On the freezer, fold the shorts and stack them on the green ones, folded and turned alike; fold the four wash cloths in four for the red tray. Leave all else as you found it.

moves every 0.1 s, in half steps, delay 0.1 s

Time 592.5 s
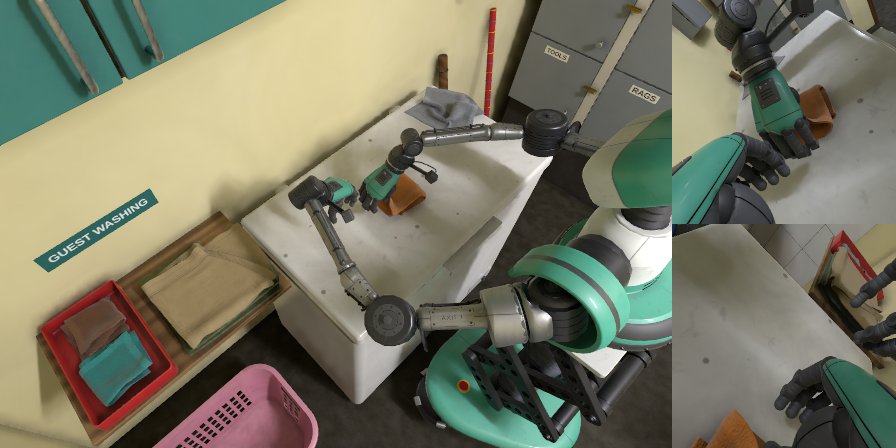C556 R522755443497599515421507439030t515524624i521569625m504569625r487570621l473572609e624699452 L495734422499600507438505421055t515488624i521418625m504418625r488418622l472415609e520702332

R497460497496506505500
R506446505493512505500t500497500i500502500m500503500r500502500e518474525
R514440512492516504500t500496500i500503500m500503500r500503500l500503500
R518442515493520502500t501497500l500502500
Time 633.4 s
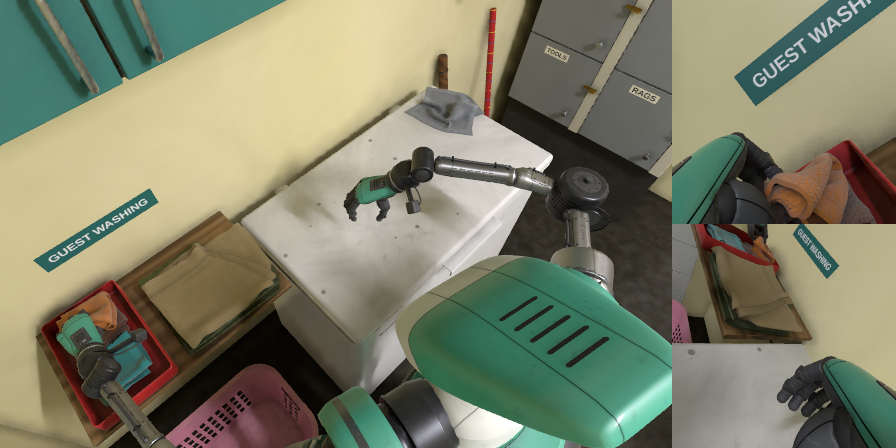C556 R512729414491600501401491508049t515515624i521579625m504579625r487580621l472581609e622689394 L339749354462581545557559442000t509456621i517439625m506455563r490457556l478458551e436717266

L497496501t506513503i499498500m500501507r500503507l501503506
L496496500i499499500r500502508l501502507
Lt507516502i498492500m500500503r500501505
L498498499498502499500t504509501i498496500m500500502r500500502
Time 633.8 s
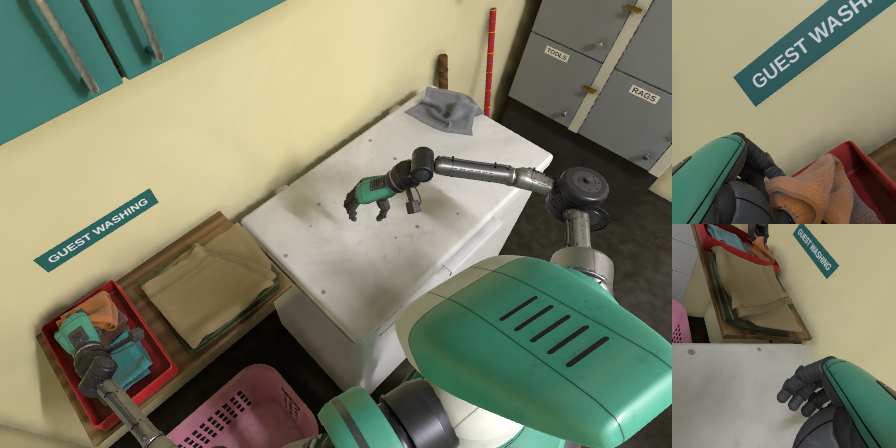C556 R512729414491600501401491508049t515515624i521579625m504579625r487580621l472581609e622689394 L338748354463581545557558442005t513467624i516438625m506456569r490460563l479461557e436717267

Lt502509500i499493500m500500502r500500501l500500501
Lt499501500i500498500m500500502r500500501
L502498497t498503500i500494500m500500502
L506500494498502499500t498501500i500497500m500500502
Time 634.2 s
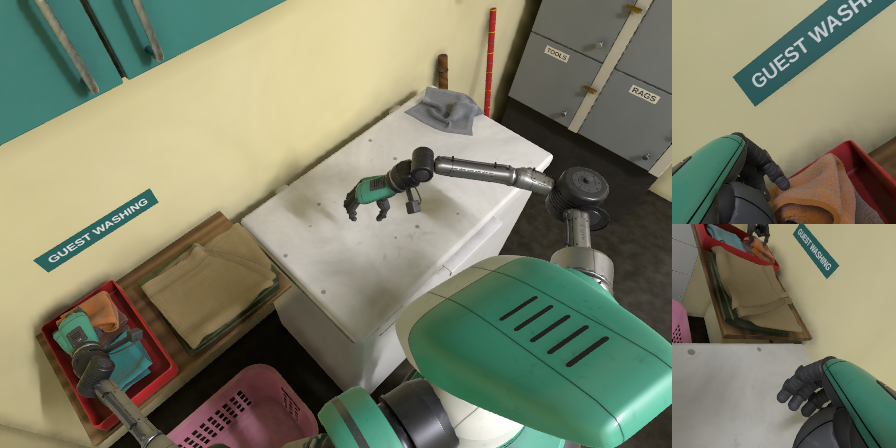C556 R512729414491600501401491508049t515515624i521579625m504579625r487580621l472581609e622689394 L338748354464582545556557441019t517477624i515431625m507456572r490460566l479461559e436717268

L509502489t499503500i500495500
L513502485498502499500t500502500i500498500m500500501
L515502481499502497500t500504500i500497500
L516500479499504497500t500502500
